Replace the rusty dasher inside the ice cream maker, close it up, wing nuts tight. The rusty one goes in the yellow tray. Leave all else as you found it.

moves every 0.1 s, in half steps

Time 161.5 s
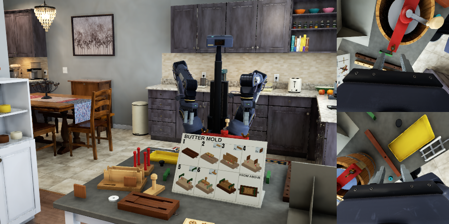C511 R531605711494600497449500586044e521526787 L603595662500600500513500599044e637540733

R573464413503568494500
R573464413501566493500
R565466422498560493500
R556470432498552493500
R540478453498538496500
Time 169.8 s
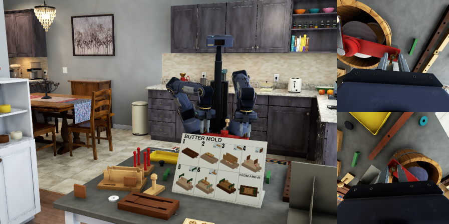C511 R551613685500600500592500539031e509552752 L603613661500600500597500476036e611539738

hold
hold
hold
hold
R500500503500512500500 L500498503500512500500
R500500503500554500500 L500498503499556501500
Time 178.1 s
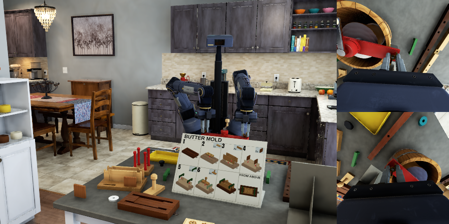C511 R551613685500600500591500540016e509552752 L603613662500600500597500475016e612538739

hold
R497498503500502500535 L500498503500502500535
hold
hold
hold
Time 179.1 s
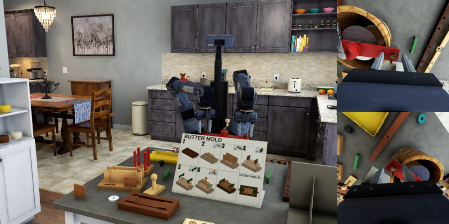C511 R551613685500600500596500527051e510552752 L603612662500600501592500461051e612538738

R501498501500614500500 L501498501500614500500
R500498503501628501500 L501498501499626501500
R501498501500628500500 L499500501499628501500
R500498503500626500500 L500500503500626500500
R500498503500628500500 L500498503500630500500
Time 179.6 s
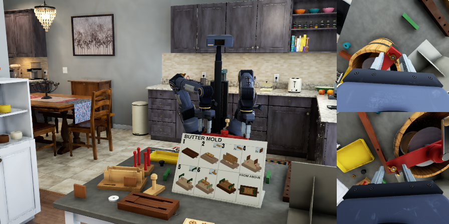C511 R551612685500600500567500426051e514547755 L603613662500600500507500400051e620538737

R500500503500628500500 L499498501500628500500
R500500503501628501500 L499498501499628501500
R500498503501626501500 L500498503500626500500
R501498501500626500500e519494503 L501498501500626500500
R499498501500626500500 L501498501500624500500
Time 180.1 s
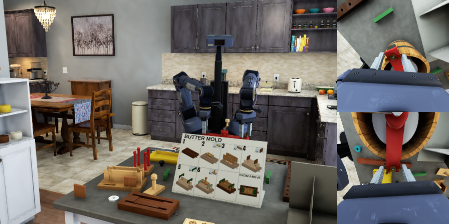C511 R551613685500600500461500408051e520544757 L603613661500600500412500452051e627538735

R497498503500626500500 L500498503500626500500
R500498503500624500500 L500498503500626500500
R500498503500628500500 L500498503500628500500
R501500501500626500500 L500498503500626500500
R501498501500628500500 L497498503500628500500
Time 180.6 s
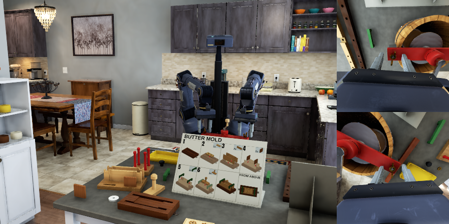C511 R551613685500600500400500494051e526541759 L603612662500600500419500558051e633540733

R500498503500626500500 L499500501500626500500
R499498501500626500500 L499500501500626500500
R500500503500628500500 L500498503500628500500
R500500503500628500500 L500498503500628500500
R500498503500626500500 L500498503500626500500
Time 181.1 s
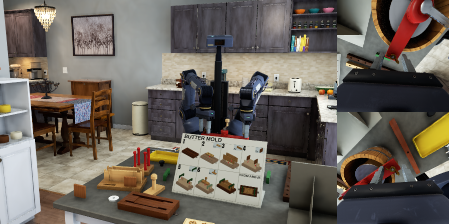C511 R551613685500600500451500587051e533539760 L603612662500600500516500599051e638542731

R500498503500626500500 L500500503500626500500
R499498501500628500500 L499498501499626501500
R499498501500628500500 L499498501499628501500
R500498503500626500500 L500498503500626500500
R500498503500628500500 L500500503500628500500
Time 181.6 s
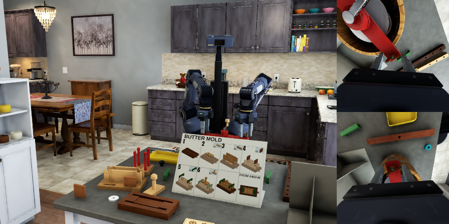C511 R551612685500600500558500581051e541538761 L603613662500600500596500528051e643544729

R499500504500624500500 L499498501500624500500
R497498503500594500500 L499498501500596500500
R499498501500546500500 L499498504500548500500
hold
R500500503
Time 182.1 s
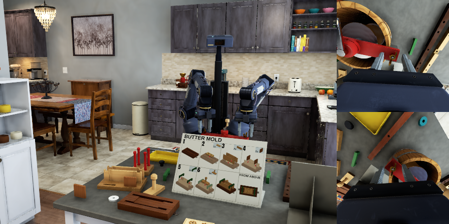C511 R551612685500600500592500540051e546539762 L603613662500600501596500474051e646546727

R499500504500500500460 L499498501500498500460
R499498504500500500460 L499498501500500500460
R499498501500500500460 L499498501500500500460
R499498501499500501460
R499500501500500500471 L500498503499500499462
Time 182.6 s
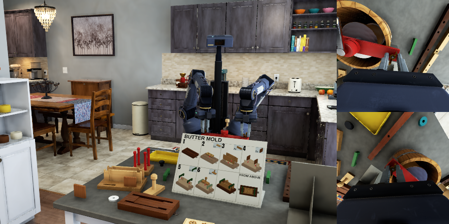C511 R551612685500600500592500540016e546539762 L603613661500600501597500474017e646546727

hold
L500498503
hold
L500498503500500500500
hold
L500498503500498500500
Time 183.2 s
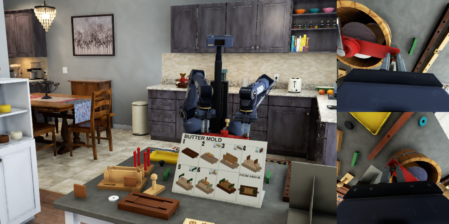C511 R551612685500600501592500540016e546539762 L603613662500600500597500474016e646546727

R497498503497470500500 L500498503500470500500
R497498503499426499500 L500498503500426500500
R497498503500392500500 L500498503500392500500
R497498503500382500500 L500498503500382500500
R497498503500380500500 L500498503500380500500
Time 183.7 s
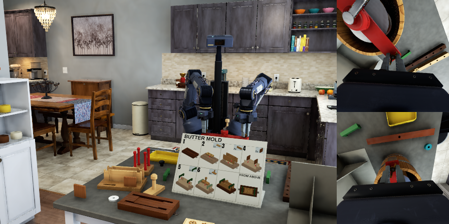C511 R551612685500600500540500591016e541538762 L603612662500600500589500546016e643544729

R497498503500382500500 L500498503500382500500
R499498504500380500500 L500498503500380500500
R499498504500380500500 L500498503500380500500
R499498504500380500500 L500498503500380500500
R499498504500382500500 L500498503500382500500
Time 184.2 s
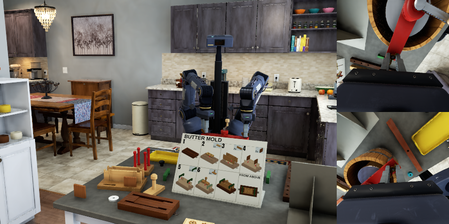C511 R551612685500600500441500581016e534539760 L603612662499600500504500600016e639542731

R499498504500382500500 L500498503501380499500
R499498504500382500500 L500498503501382499500
R499498504500380500500 L500498503500382500500
R499498504500380500500 L500498503500380500500
R497498503500382500500 L500498503500382500500
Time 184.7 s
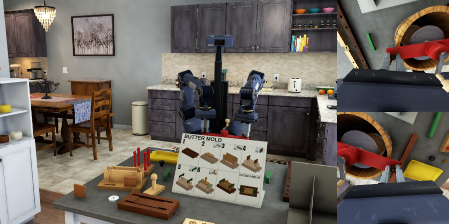C511 R551612685500600500401500489016e528540759 L603612662500600500416500554016e634540733

R497498503500382500500 L500498503500380500500
R497498503500382500500 L500498503500380500500
R496498504500380500500 L500498503501380499500
R496498504500378500500 L500498503501380499500
R496498504500380500500 L500498503500380500500
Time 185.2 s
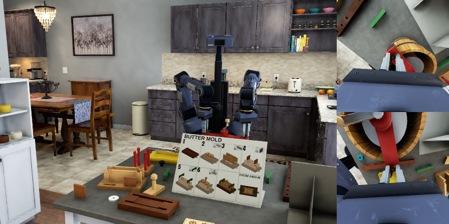C511 R551612685500600500460500408016e522543757 L603612662500600500411500454016e628538735

R496498504500380500500 L500498503500380500500
R496498504500382500500 L500498503500382500500
R496498504500380500500e475520486 L500498503500380500500
R496498504500382500500 L500498503501382499500
R496498504500380500500 L500498503501380499500
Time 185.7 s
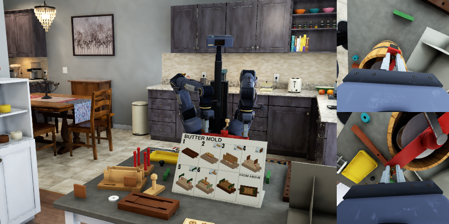C511 R551612685500600500559500419016e516547755 L603612662500600500495500400016e622538737

R497498503500380500500 L500498503500380500500
R497498503500380500500 L500498503500380500500
R497498503500380500500 L500498503501380499500
R497498503500384500500 L500498503501382499500
R497498503499382499500 L500498503501380499500
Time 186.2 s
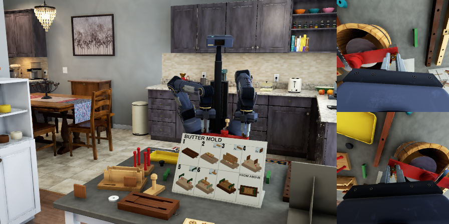C511 R551612685500600500600500510016e512551753 L603612662499600500584501446016e615538738

R497498503499412499500 L500498503500412500500
R497498503500452500500 L500498503500454500500
hold
hold
R497498503500502500535 L500498503500500500535
hold
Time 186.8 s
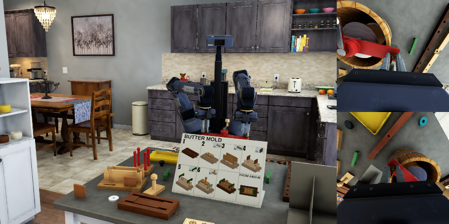C511 R551612685500600500591500540016e510552752 L603612662499600500597501474016e612539739

hold
hold
hold
hold
hold
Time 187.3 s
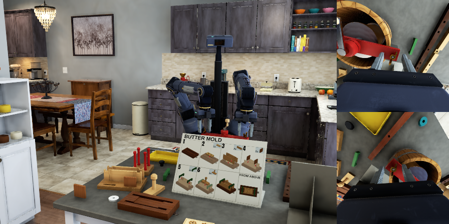C511 R551612685500600500592500540051e510552752 L603612662499600500597501474051e612539739

R500500503500532500500 L500498503500532500500
R500500503500580500500 L500498503500580500500
R500498503500614500500 L500498503500616500500
R501498501500626500500 L501498501499626499500
R501498501501628501500e516490503 L500498503500628500500
